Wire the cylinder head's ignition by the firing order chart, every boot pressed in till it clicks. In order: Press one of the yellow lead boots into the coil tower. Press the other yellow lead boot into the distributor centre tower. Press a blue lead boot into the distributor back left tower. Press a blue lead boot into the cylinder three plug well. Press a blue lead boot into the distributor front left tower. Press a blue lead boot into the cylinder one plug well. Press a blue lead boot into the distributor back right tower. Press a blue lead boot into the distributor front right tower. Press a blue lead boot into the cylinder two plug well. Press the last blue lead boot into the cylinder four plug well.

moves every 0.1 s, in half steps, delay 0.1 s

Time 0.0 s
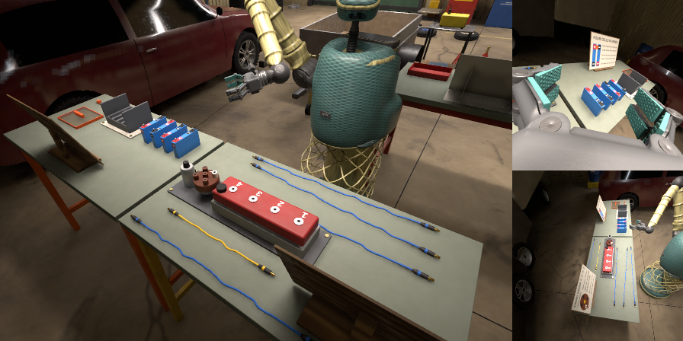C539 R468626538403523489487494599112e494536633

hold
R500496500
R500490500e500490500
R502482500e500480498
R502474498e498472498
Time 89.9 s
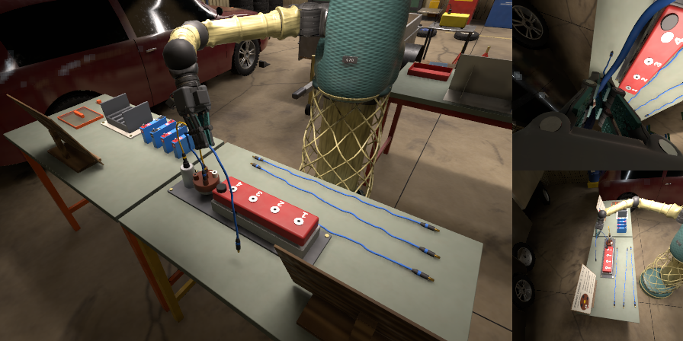C539 R463609413521584450565527571006e437577560

hold
hold
hold
R502500498
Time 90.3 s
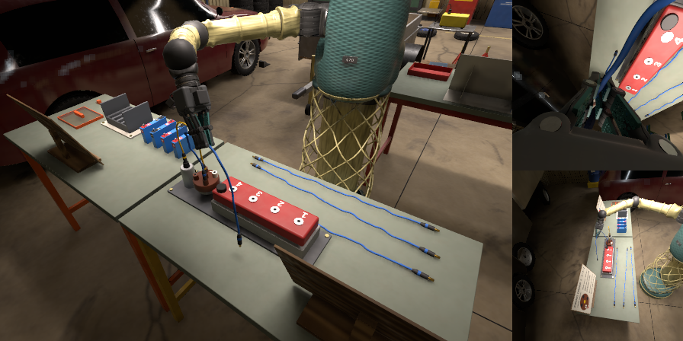C539 R463609413521584450565527571006e437577560

hold
hold
R502498500
hold
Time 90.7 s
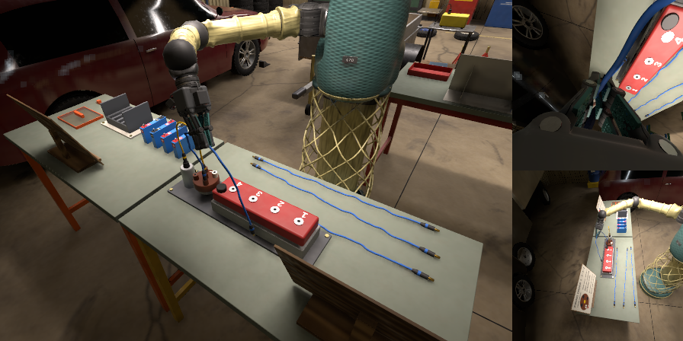C539 R463609412521584450565526572006e437577560

hold
hold
hold
hold
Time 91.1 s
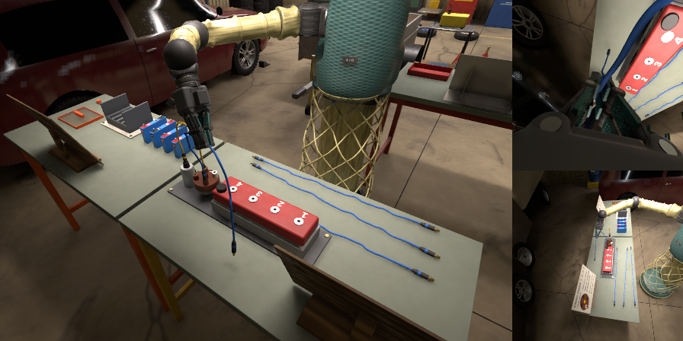C539 R463609412521584450565527571006e437577560

hold
hold
hold
hold
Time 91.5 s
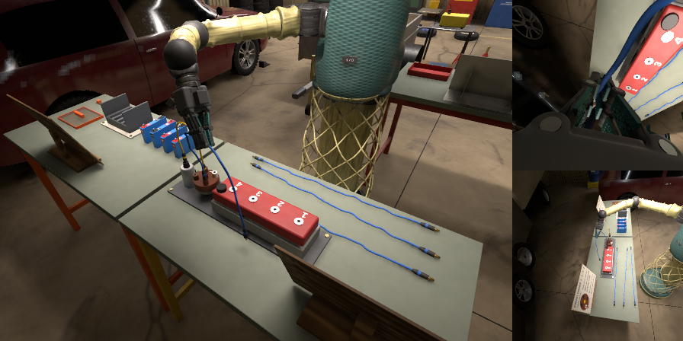C539 R463609413521584450565527571006e437577560

hold
hold
hold
hold
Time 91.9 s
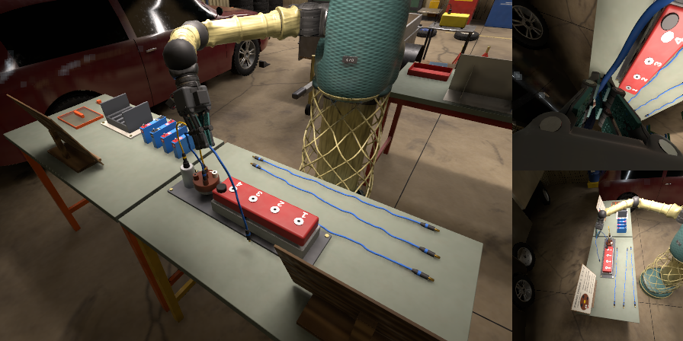C539 R463609413521584450565527571006e437577560

hold
hold
hold
hold
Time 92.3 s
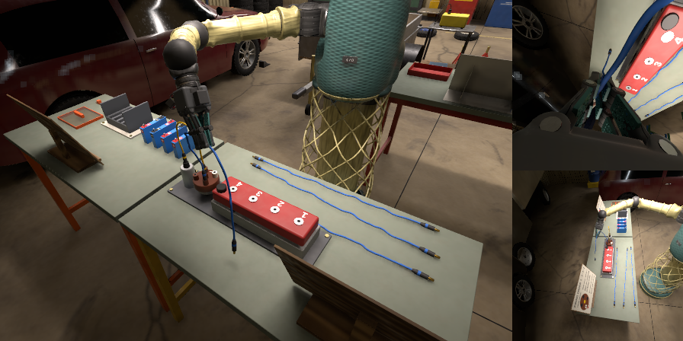C539 R463609412521584450565527571006e437577560

hold
hold
hold
hold
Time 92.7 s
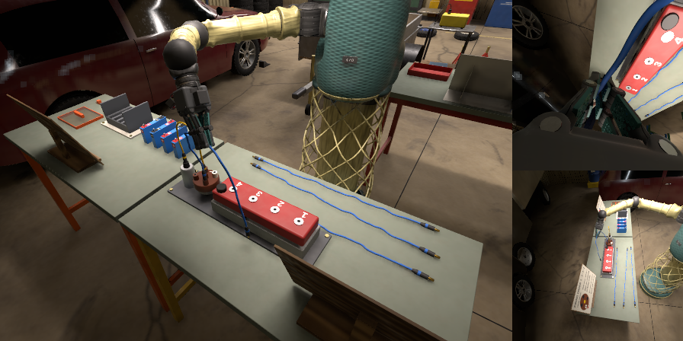C539 R463609413521584450565527571006e437577560

hold
hold
hold
hold
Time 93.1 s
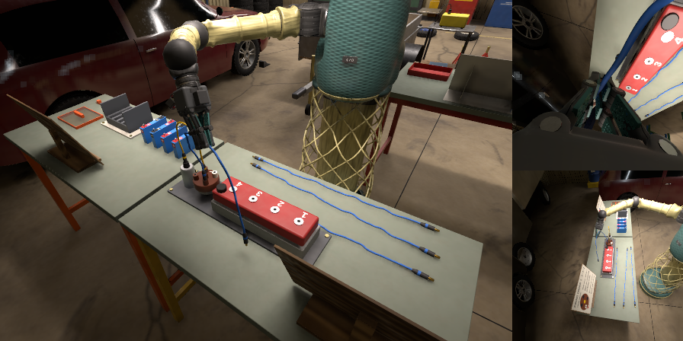C539 R463609412521584450565527571006e437577560

hold
hold
hold
hold
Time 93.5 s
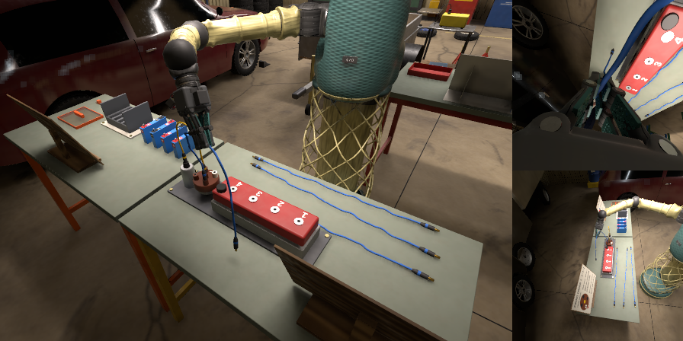C539 R463609412521584450565527571006e437577560

hold
hold
hold
hold
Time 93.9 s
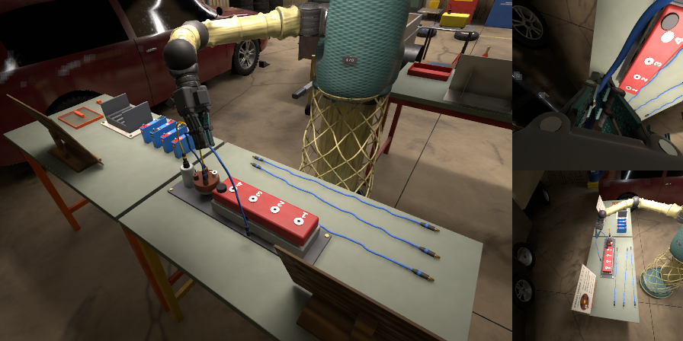C539 R463609413521584450565527571006e437577560

hold
hold
hold
hold
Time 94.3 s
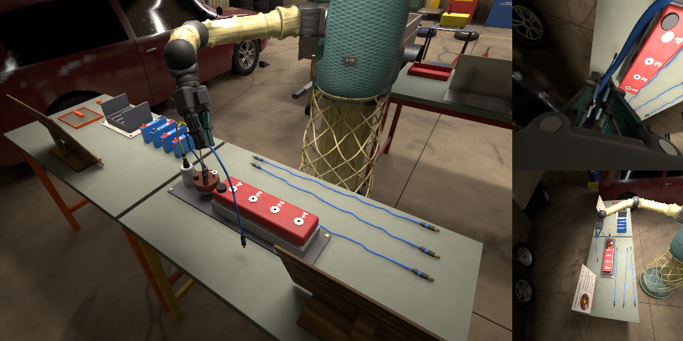C539 R463609412521584450565527571006e437577560

hold
hold
hold
hold
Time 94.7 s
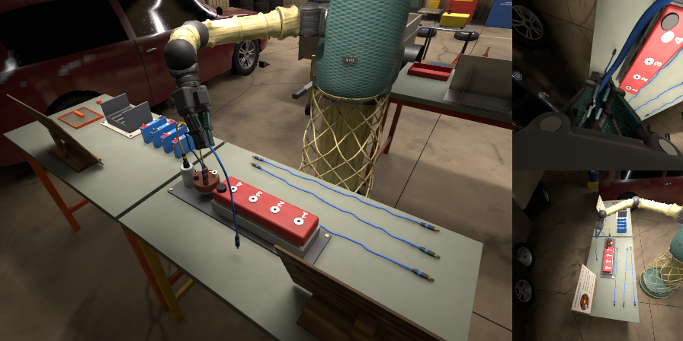C539 R463609412521584450565527571006e437577560

hold
hold
hold
hold
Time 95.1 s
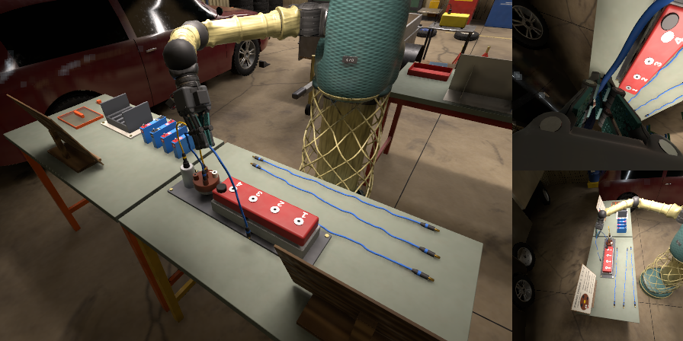C539 R463609413521584450565527571006e437577560

hold
hold
hold
hold
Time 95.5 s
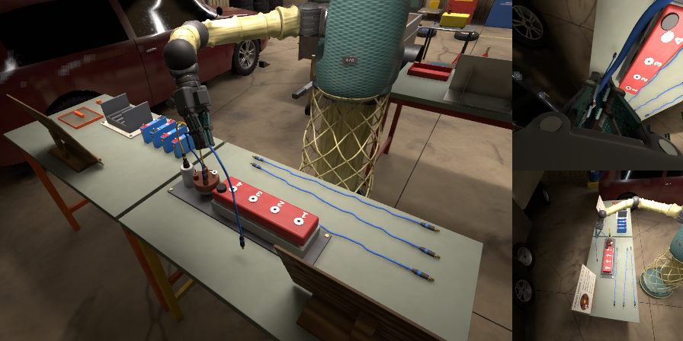C539 R463609412521584450565527571006e437577560

hold
hold
hold
hold
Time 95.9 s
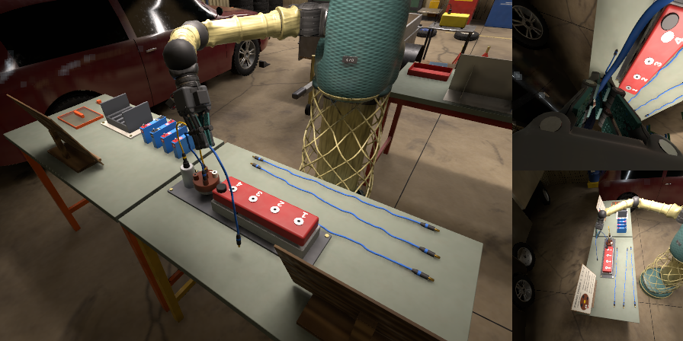C539 R463609412521584450565527571006e437577560

hold
hold
hold
hold
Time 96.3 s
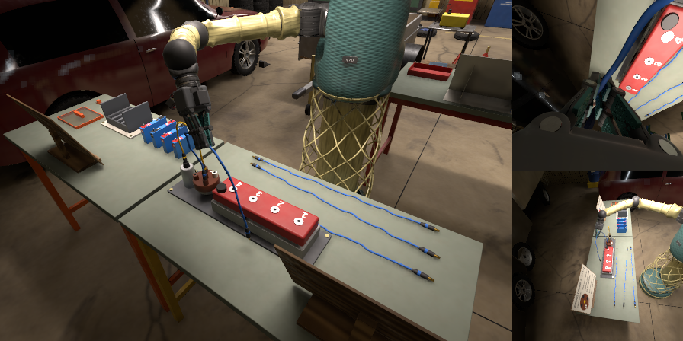C539 R463609413521584450565527571006e437577560

hold
hold
hold
hold
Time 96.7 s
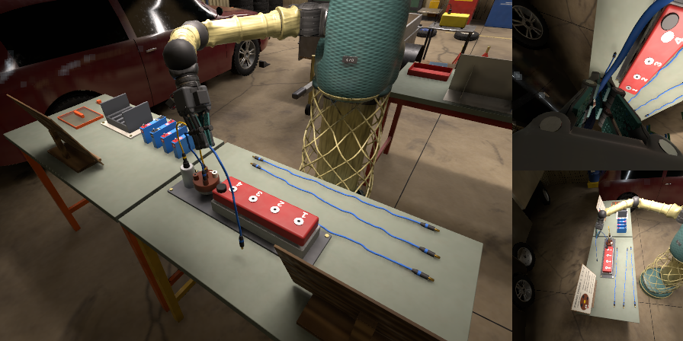C539 R463609412521584450565527571006e437577560

hold
hold
hold
hold
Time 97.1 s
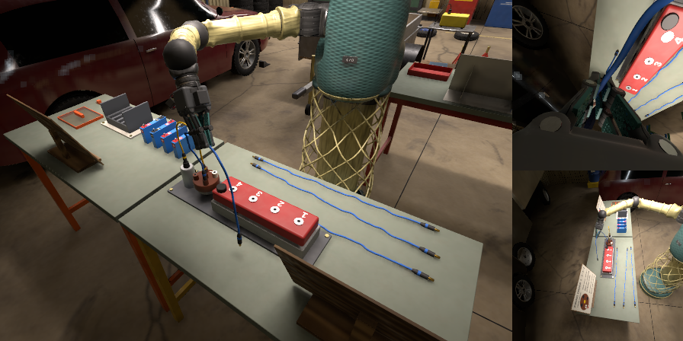C539 R463609412521584450565527571006e437577560

hold
hold
hold
hold
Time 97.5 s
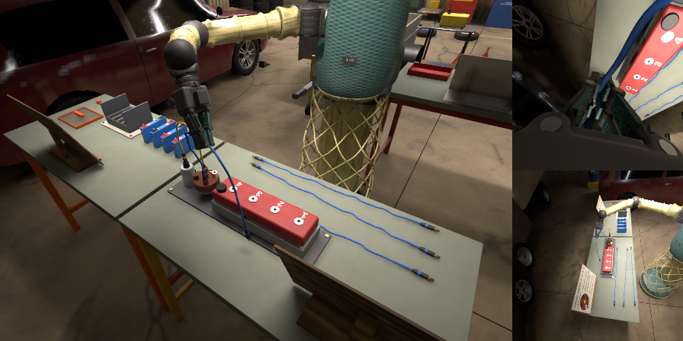C539 R463609412521584450565527571006e437577560

hold
hold
hold
hold
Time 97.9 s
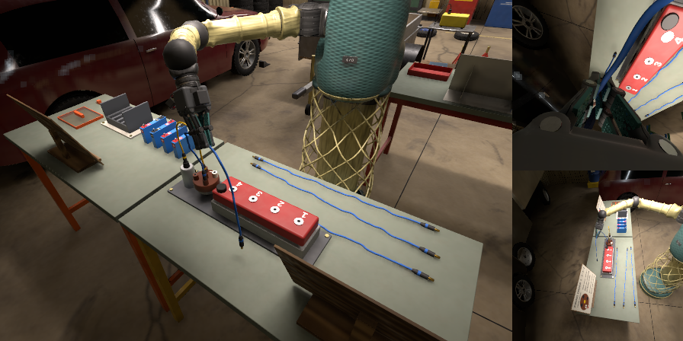C539 R463609412521584450565527571006e437577560

hold
hold
hold
hold
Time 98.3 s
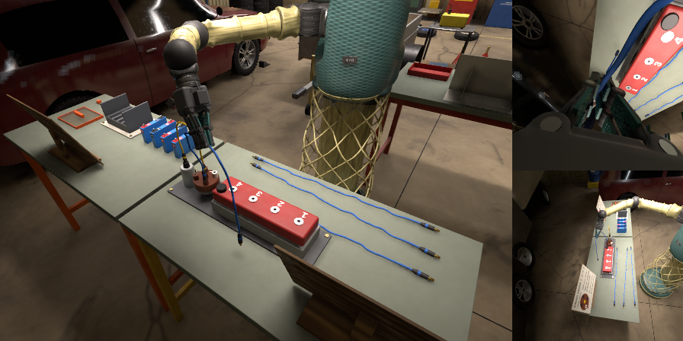C539 R463609412521584450565527571006e437577560

hold
hold
hold
hold
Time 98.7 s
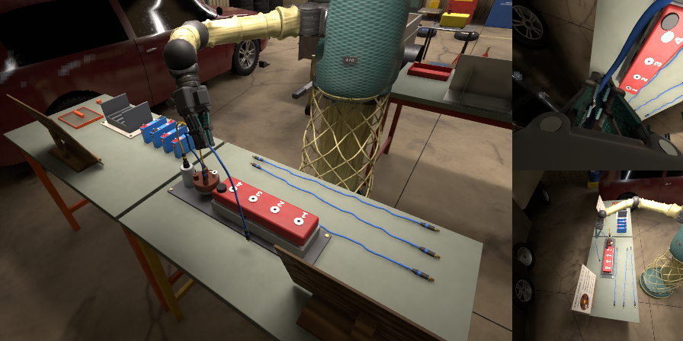C539 R463609412521584450565527571006e437577560

hold
hold
hold
hold
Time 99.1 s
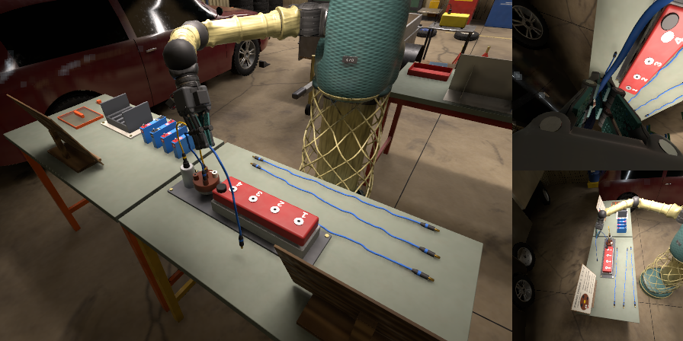C539 R463609412521584450565527571006e437577560

hold
hold
hold
hold
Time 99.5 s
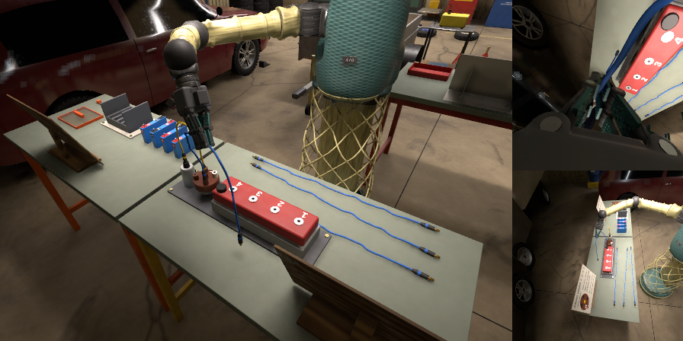C539 R463609412521584450565527571006e437577560

hold
hold
hold
hold
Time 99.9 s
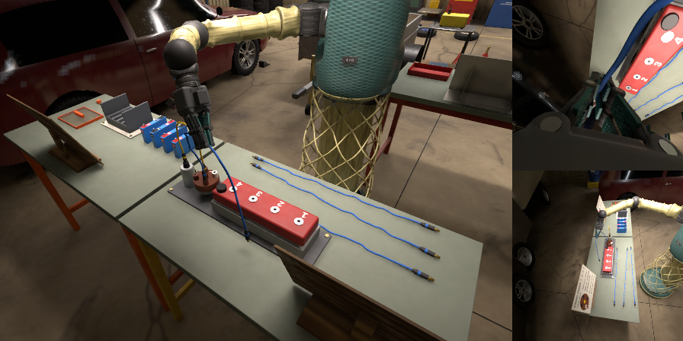C539 R463609412521584450565527571006e437577560

hold
hold
hold
hold
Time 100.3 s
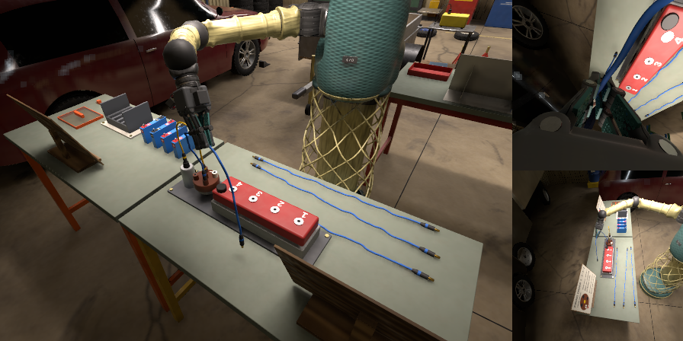C539 R463609412521584450565527571006e437577560

hold
hold
hold
hold
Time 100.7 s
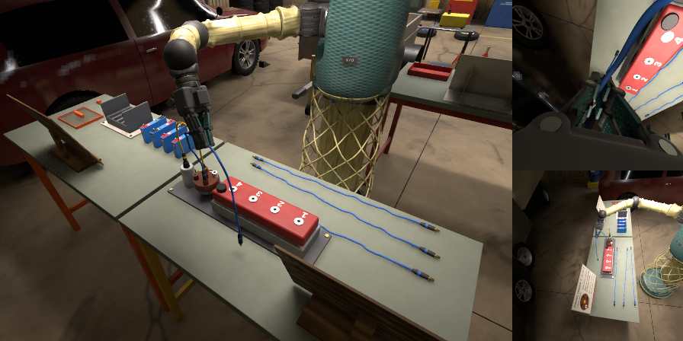C539 R463609412521584450565527571006e437577560

hold
hold
hold
hold
